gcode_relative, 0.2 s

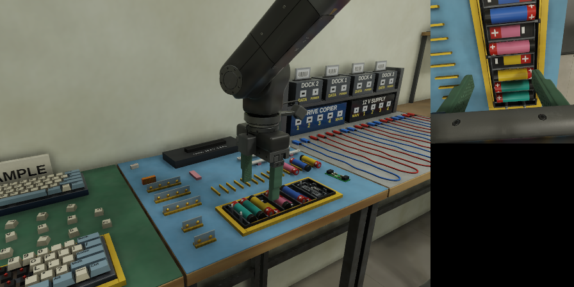R 443 68 51, 0 0 -100, -100 1 0, 80. Base. Camera 17 410 337, 82 -46 -34, -50 -87 -2

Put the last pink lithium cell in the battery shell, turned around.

G91 G1 X25.9 Y-45.4 Z-0.3
